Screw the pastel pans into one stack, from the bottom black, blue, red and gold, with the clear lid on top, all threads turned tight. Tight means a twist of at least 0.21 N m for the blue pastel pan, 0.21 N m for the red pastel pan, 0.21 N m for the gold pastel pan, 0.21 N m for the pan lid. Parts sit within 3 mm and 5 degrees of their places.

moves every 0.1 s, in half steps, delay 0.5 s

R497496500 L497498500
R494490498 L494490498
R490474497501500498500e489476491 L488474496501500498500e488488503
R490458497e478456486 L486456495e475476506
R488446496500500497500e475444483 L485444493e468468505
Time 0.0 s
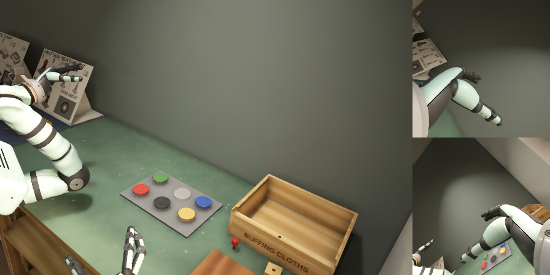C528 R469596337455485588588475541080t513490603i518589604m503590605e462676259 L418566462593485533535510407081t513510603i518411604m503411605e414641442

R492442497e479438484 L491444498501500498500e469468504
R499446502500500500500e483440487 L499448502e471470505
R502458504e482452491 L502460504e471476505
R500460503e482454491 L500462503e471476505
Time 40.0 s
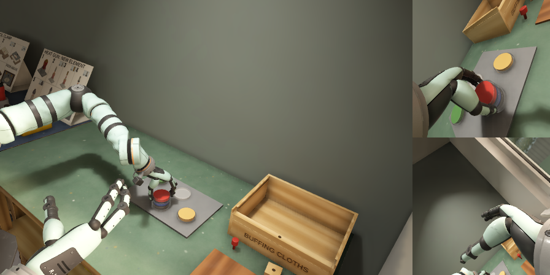C528 R465569336483485597596475513080t513490603i518589604m503590605e420642259 L481658448500600500407500464055t513494604i518427605m503427605e405597489

L497508503497604501500
L499508504497606501500
L499508504499604502500
L497508501500592500500e568530427
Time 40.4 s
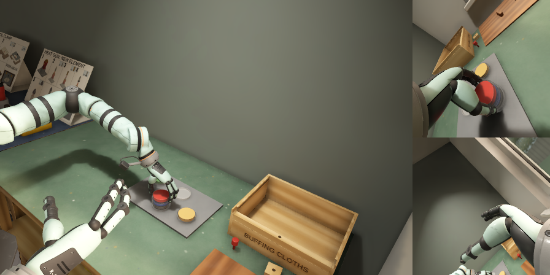C528 R465569335483485597596475513080t513490603i518589604m503590605e420642259 L481658448499600501409499543055t513494604i518427605m503427605e398602495

L497508501500576500500t501465492e560530426
L497508501502544501500e539520448
L497508501502516501500
hold
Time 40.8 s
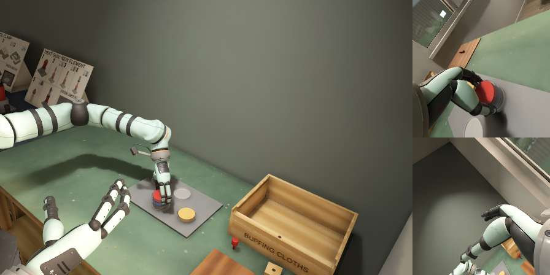C528 R465569335483485597596475513080t513490603i518589604m503590605e420642259 L481658448500600500467500594055t513494604i518427605m503427605e406612490

hold
L497504501t500473496i499518498m501510499
L497500501t500491500i500506500m500503500
L497498501t500501500i500499500m500499500e505510493
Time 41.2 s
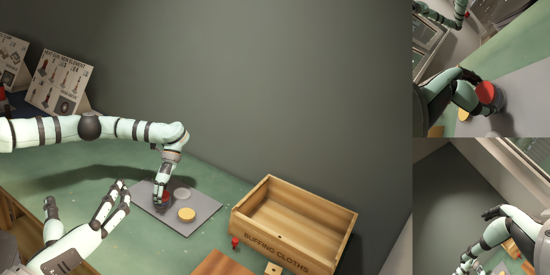C528 R465569335483485597596475513080t513490603i518589604m503590605e420642259 L481658449501600500520500598055t513494604i518427605m503427605e416616477

L497498501500498500500t500501500i500499500m500499500e505512493
L497498501500496500500t500501500i500498500m500498500e501508496
L496496500500490500500t500501500i500498500m500498500
L496494500500470500500t500505499i500495500m500495500
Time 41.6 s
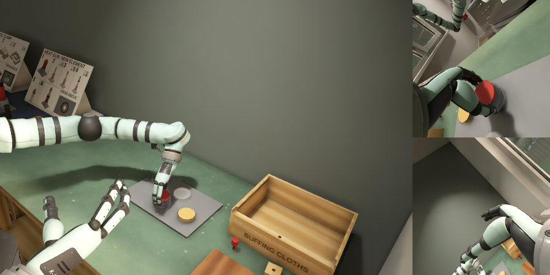C528 R465569336483485597596475513080t513490603i518589604m503590605e420642259 L481658448500600500521500598055t513494604i518427605m503427605e417616477

L497494501500448500500t500509499i500491500m500491500
L497496501500424500500t500506500i500494500m500494500
L497496501500406500500i500499500m500499500
L496496500499402497500t500499501m500501500
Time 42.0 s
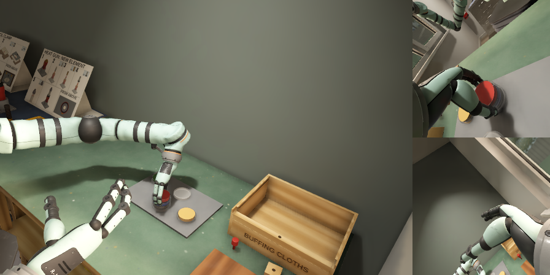C528 R466569336483485597596475513080t513490603i518589604m503590605e420642259 L481658448500600500519500598060t513497604i518424605m503425605e417618477

L496496500499400497500
L498496499499398497500
L498496499499400497500
L496498499499400497500
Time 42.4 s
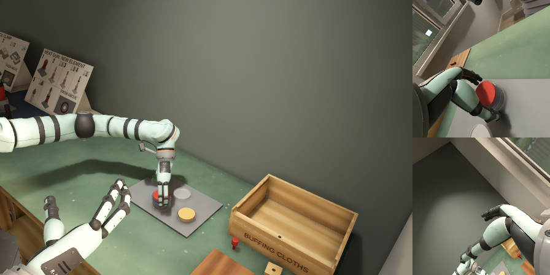C528 R466569336483485597596475513080t513490603i518589604m503590605e420642259 L481658449499600501472499596075t513505604i518416605m503417605e409619486

L498498499499400497500
L500496500501400498500
L499496497501398498500
L498496499501398498500e558474449
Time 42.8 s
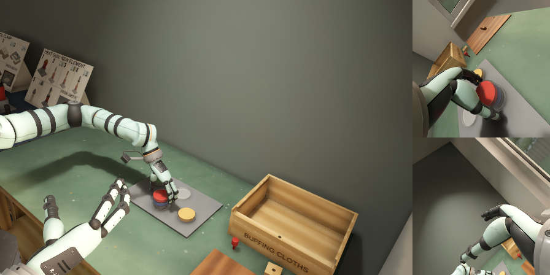C528 R465569336483485597596475513080t513490603i518589604m503590605e420642259 L481658449499600501413499550073t513503605i518418605m503418605e398614496

L500496500502400501500
L500496500504400501500e567462425
L498498499504402501500
L497494501502416501500
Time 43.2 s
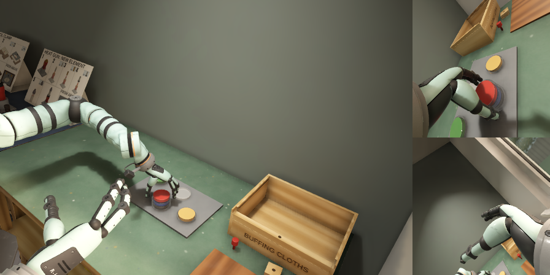C528 R465569336483485597596475513080t513490603i518589604m503590605e420642259 L481658448499600499403499476073t513503605i518418605m503418605e401609494

L497494501502436501500
L497496501502464501500
hold
hold
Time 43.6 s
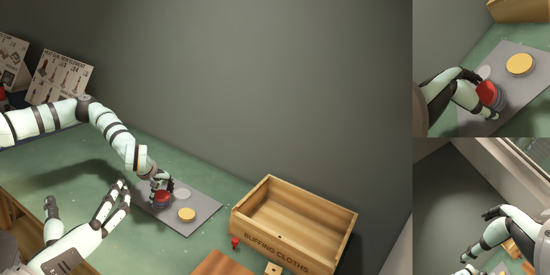C528 R466570336483485597596475513080t513490603i518589604m503590605e420642259 L481658448500600499447499415073t513503605i518418605m503418605e413602482

Lt500498500i500502500m500503500
Lt500493500i500508500m500509500
Lt500489500i500512500m500512500
Lt500490500i500511500m500512500
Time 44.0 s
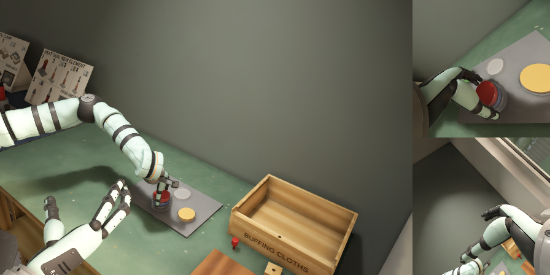C528 R466569335483485597596475513080t513490603i518589604m503590605e420642259 L481658448500600499485499401073t513503605i518418605m503418605e420596471

Lt500497500i500499500m500507500
Lt500488500i499506500m500502500
Lt501474498i499514499m500505499
Lt502464494i499522497m500510498
hold
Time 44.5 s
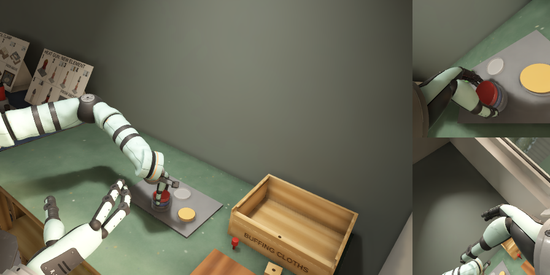C528 R466569335483485597596475513080t513490603i518589604m503590605e420642259 L481658448500600500484500401059t513497605i518425606m503426605e420596470

L497500501t502465493i499523497m501513498
L496504500500504500500
L496506500500528500500
L497508501500556500500
L497510503500578500500
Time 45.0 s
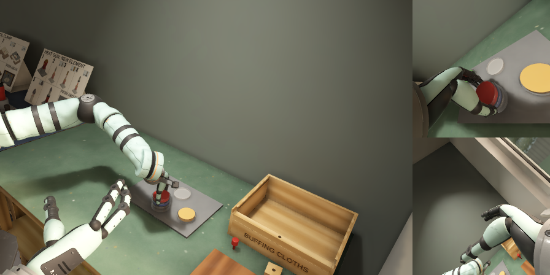C528 R466569335483485597596475513080t513490603i518589604m503590605e420642259 L481658448500600500484500401055t513495605i518427605m503428605e420596470

L497508503499592502500
L497508503499598502500
L497510503500600500500
L497510503498600499500e444526552
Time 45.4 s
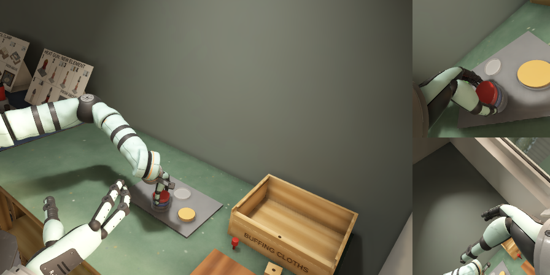C528 R465569335483485597596475513080t513490603i518589604m503590605e420642259 L481658448500600500470500405055t513494605i518427605m503428605e419597472

L495510502497598501500
L495510502499598502500
L497510503500598500500
L497510503498598499500
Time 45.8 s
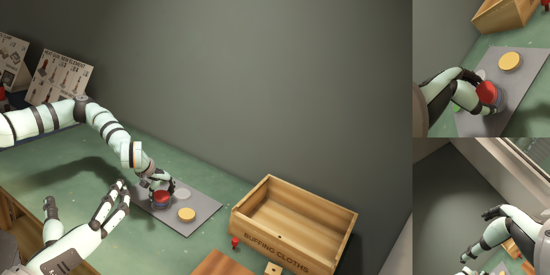C528 R465569335483485597596475513080t513490603i518589604m503590605e420642259 L481658448499600500416500446055t513494605i518427605m503428605e409605486

L496510505497600501500
L499512504499600502500
L499514504499598502500
L497514503499590502500
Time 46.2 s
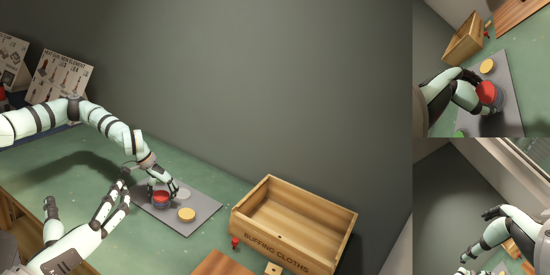C528 R465570335483485597596475513080t513490603i518589604m503590605e420642259 L481658448499600501402499518055t513494605i518427605m503427605e399608495

L497516503500582500500t500466493
L499514504502572501500
L499514504501562503500t501466493m501513498
L497514501501554503500
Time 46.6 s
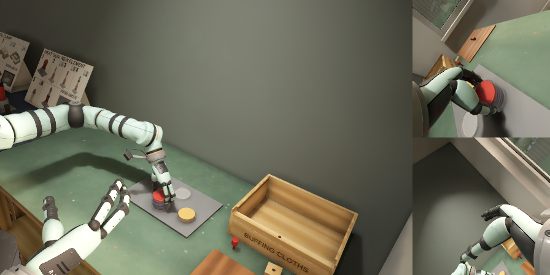C528 R465569335483485597596475513080t513490603i518589604m503590605e420642259 L481658448500600500440500580055t513494605i518427605m503428605e400614494

L497514501502546501500
L497514503502528501500
hold
hold
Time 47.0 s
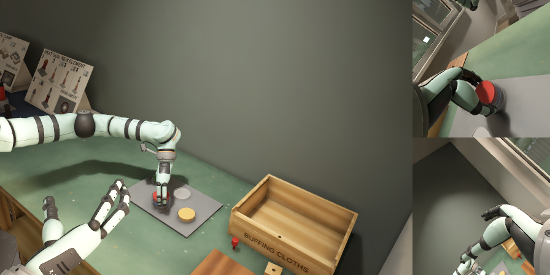C528 R465569335483485597596475513080t513490603i518589604m503590605e420642259 L481659448500600500494500600055t513494605i517427605m503428605e410618485

L497506503t499474496i500518498m501509499
L497500501t500491500i500506500m500503500e505510493
L497498501t500501500i500499500m500499500e503512493
L497498501500500500500t500501500i500499500m500499500e503510493
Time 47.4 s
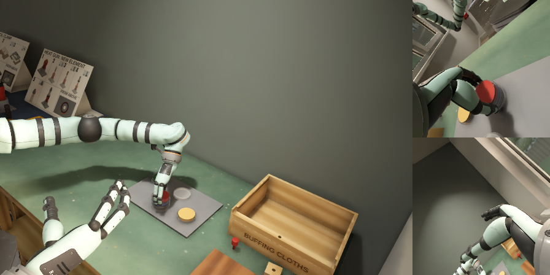C528 R465569335483485597596475513080t513490603i518589604m503590605e420642259 L481659448500600499521501598054t516494605i517427605m502428605e417617477

L496498500500496500500t500501500i500499500m500498500
L496494500500490500500t500502500i500498500m500498500
L496484500501474498500t499505500i500494500m500494500
L498474499501452498500t498510500i500489500m501489500
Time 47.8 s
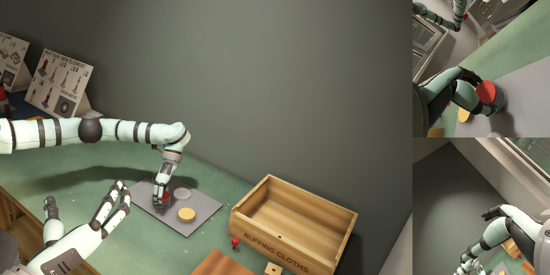C528 R466570336483485597596475513080t513490603i518589604m503590605e420642259 L481658448500600500521500598056t516495605i517426605m502428605e417618476

L508466495500426500500i500493500
L521466489500406500500t498504500
L535478481498398499500
L543490476499398497500
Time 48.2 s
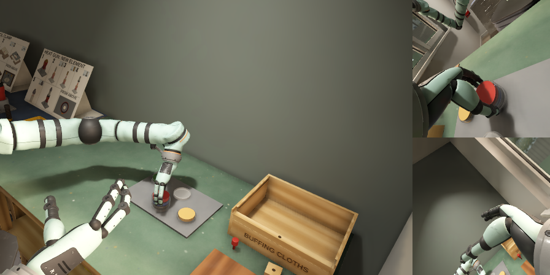C528 R466569336483485597596475513080t513490603i518589604m503590605e420642259 L481658448500600500515500599062t516498605i517423605m502425605e416619477

L546496474499398497500
L546496474499398497500t499500500
L546496474500398496500
L545498476501400496500m501500500
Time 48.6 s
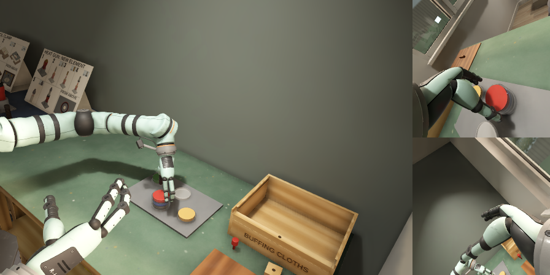C528 R465569336483485597596475513080t513490603i518589604m503590605e420642259 L485651446499600501456498590079t514507604i517418606m503415605e409617487

L537504480501412496500
L526510486501428496500
L513512494501448496500
L502512501503464499500
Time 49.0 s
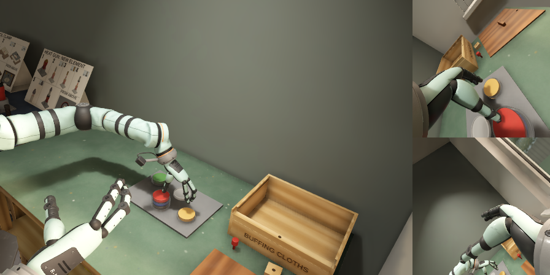C528 R466569336483485597596475513080t513490603i518589604m503590605e420642259 L496651441498600500406498533078t513507604i517419607m503415605e409611486

L497506501503480499500
hold
L496498500500500500500
hold
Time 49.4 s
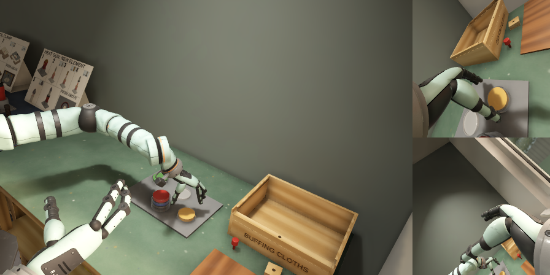C528 R466569335483485597596475513080t513490603i518589604m503590605e420642259 L503653437499600499404499473077t513507604i517419607m504415605e418607476

hold
L497510501t500497500m500503500e502502494
L496522499i501499499
L496528499i501499499
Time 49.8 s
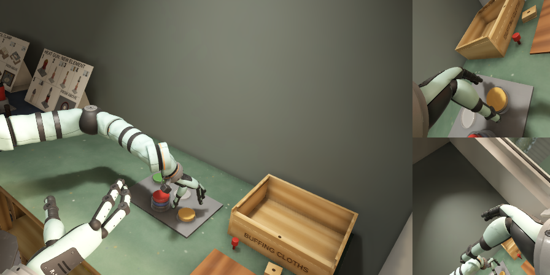C528 R465569336483485597596475513080t513490603i518589604m503590605e420642259 L503655437500600500408500461077t513507604i517419607m504415605e420607472

L497534501i500498499
L497530503
L497522501i500497498
L497512501t500498500i500493498m500501500
L497506501t500493501i500496499m500503500
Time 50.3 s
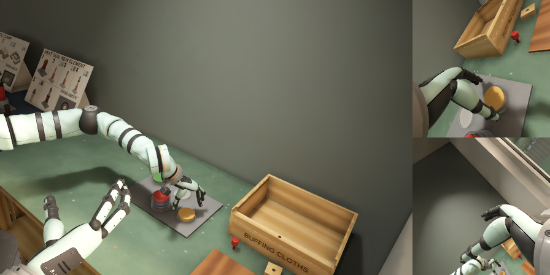C528 R465569335483485597596475513080t513490603i518589604m503590605e420642259 L503657437500600500408500461074t513504605i517419607m504417605e420607472

Lt500501500i500497498m499500500
Li500499499m500499500
hold
hold
